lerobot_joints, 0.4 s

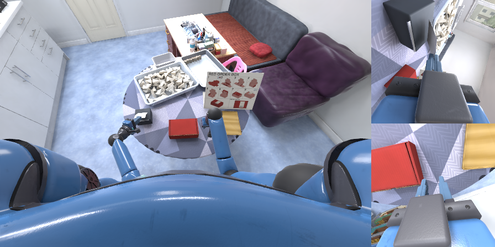R joints -11 1 107 -2 -98 7, 474 -147 141, 19 0 -98, 7 -100 1, 30. L joints 34 -7 95 63 -55 24, 530 324 155, 87 -29 -39, 42 3 91, 0. Torso joints 740. Base. Head 0 62. Camera 94 0 897, 47 0 -88, 0 -100 0
{"right_j1.pos": -10.9, "right_j2.pos": 1.4, "right_j3.pos": 107.4, "right_j4.pos": -1.9, "right_j5.pos": -98.0, "right_j6.pos": 6.7, "right_grip.pos": 32, "left_j1.pos": 34.1, "left_j2.pos": -6.9, "left_j3.pos": 95.0, "left_j4.pos": 62.8, "left_j5.pos": -55.4, "left_j6.pos": 23.8, "left_grip.pos": 0, "t1.pos": 740.1, "forward.pos": 0.0, "left.pos": 0.0, "turn_left.pos": 0.0, "pan.pos": -0.1, "tilt.pos": 62.0}

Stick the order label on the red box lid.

{"right_j1.pos": -11.0, "right_j2.pos": 1.4, "right_j3.pos": 107.4, "right_j4.pos": -1.9, "right_j5.pos": -98.0, "right_j6.pos": 6.7, "right_grip.pos": 32, "left_j1.pos": 18.7, "left_j2.pos": -8.2, "left_j3.pos": 107.5, "left_j4.pos": 40.4, "left_j5.pos": -58.3, "left_j6.pos": 54.5, "left_grip.pos": 0, "t1.pos": 740.1, "forward.pos": 0.1, "left.pos": 0.1, "turn_left.pos": 0.0, "pan.pos": -0.1, "tilt.pos": 62.0}
